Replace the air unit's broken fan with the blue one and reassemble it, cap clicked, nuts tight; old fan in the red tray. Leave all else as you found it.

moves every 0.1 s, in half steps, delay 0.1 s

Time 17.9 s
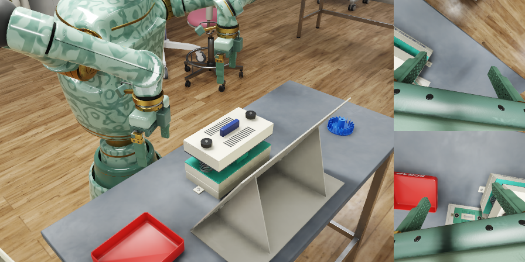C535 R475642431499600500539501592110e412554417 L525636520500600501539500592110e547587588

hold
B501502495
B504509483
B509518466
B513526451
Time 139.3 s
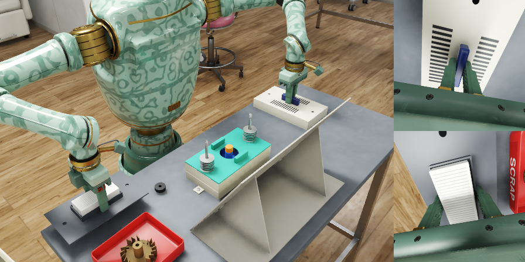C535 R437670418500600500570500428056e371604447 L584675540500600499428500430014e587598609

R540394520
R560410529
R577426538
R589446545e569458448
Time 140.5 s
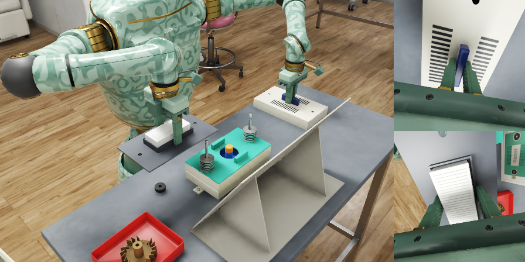C535 R486640442499600500569500428056e416586426 L584675540500600500428500430014e587598609

R606496551
R605498550501498499500
R602502550
R592508545
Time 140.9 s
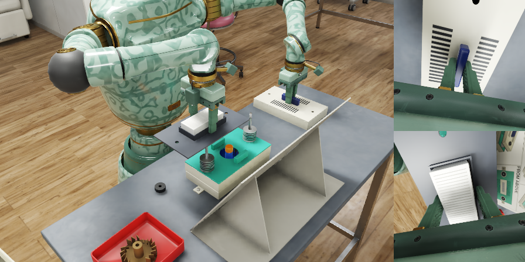C535 R508639452499600500570501428056e441584427 L584675540500600500428500430014e587598609

R577514538500500497500
R548510521
hold
R501500499
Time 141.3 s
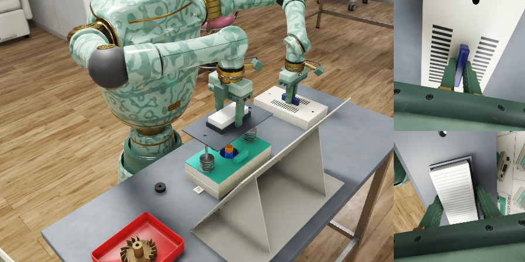C535 R524641460499600500570501428056e457585432 L584675540500600499428500430014e587598609

hold
hold
hold
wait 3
R500506500
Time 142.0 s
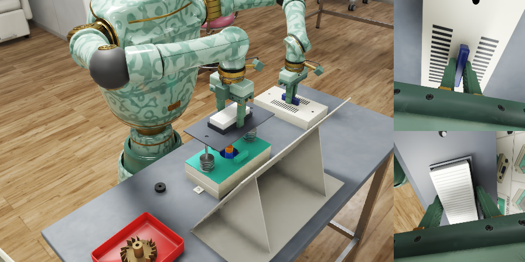C535 R524642460500600500570500428056e457585432 L584675540500600499428500430014e587598609

R500512500
R497514500
R497512500
R499512501
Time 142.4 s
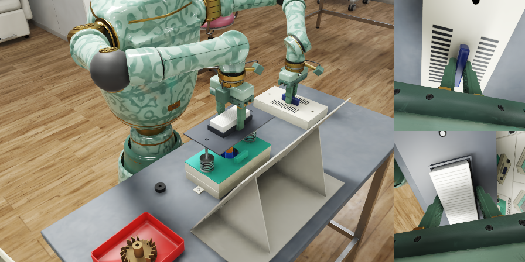C535 R524644460500600500570500428056e458586432 L584675540500600499428500430014e587598609

R501510501
R500506500
hold
hold
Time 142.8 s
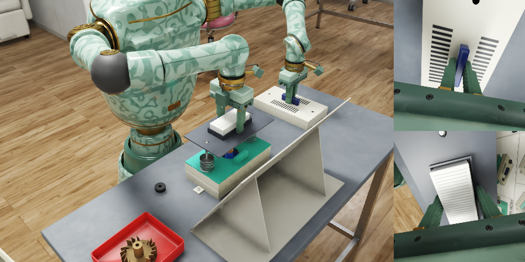C535 R524646460500600500570500428056e458588432 L584675540500600499428500430014e587598609

hold
R499508501
R499516501
R500518500
R500514500
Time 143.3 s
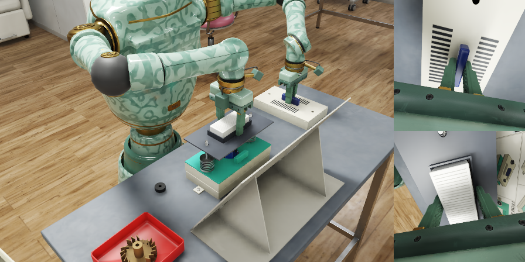C535 R524649460500600500570500428056e458589431 L584675540500600499428500430014e587598609

hold
hold
hold
hold
R501502499
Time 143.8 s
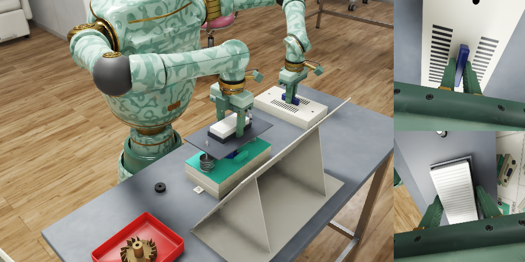C535 R524650460499600499570500428056e459589432 L584675540500600499428500430014e587598609

R504500499503498497500
R503500500503500497500
R501500504502502496500
R497502503
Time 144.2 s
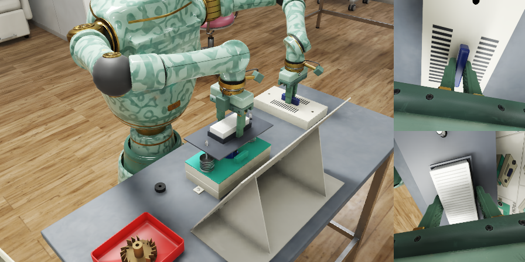C535 R524650460499600500570501428056e459589432 L584675540500600499428500430014e587598609

R494502500501498499500
R496498496500498500500
R500498494500504500500
R503500497500502500500
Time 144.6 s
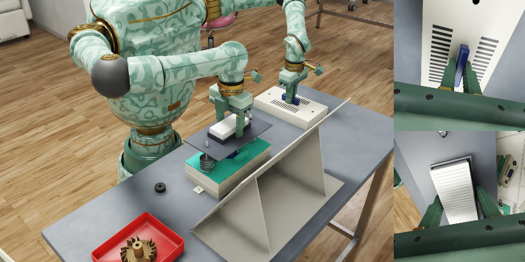C535 R524650460500600500570500429056e458590431 L584675540500600499428500430014e587598609

R504500499499498501500
R504500499497498500500
R504498499
hold
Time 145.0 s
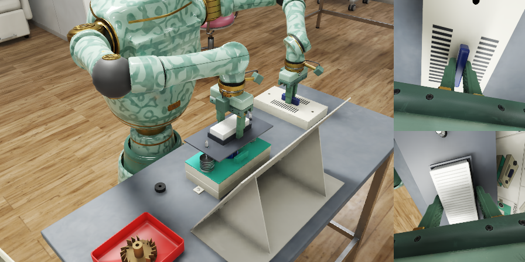C535 R524651460499600500570501428056e458590431 L584675540500600499428500430014e587598609

hold
R501522499
R500542500499500499500
R497542500
R497526500
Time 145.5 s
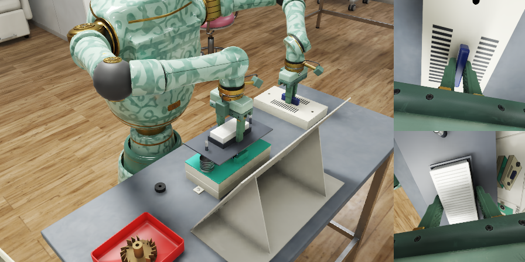C535 R524655460500600500570500428056e458593431 L584675540500600499428500430014e587598609

R500512500
R500508500500502500522
hold
R497504500498500504500
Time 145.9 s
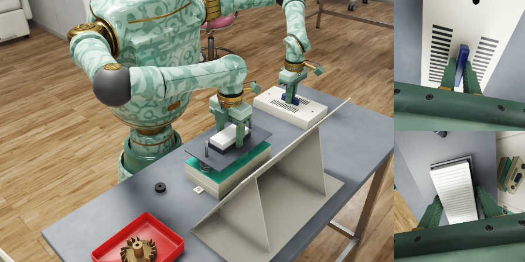C535 R524659460502600501569499428072e458595431 L584675540500600499428500430014e587598609

hold
hold
hold
R496468501500498500500 L497462497501512499500
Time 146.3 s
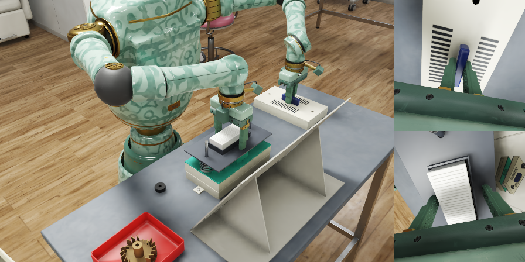C535 R524659460500600500569500428078e458595431 L584675540500600499428500430014e587598609

R493434501500494500500 L495422494501524499500
R474412502500484500500 L485396484500532500500
R453420503500474500490 L475392474500536500500
R426456501500470500500 L466396458500538500500
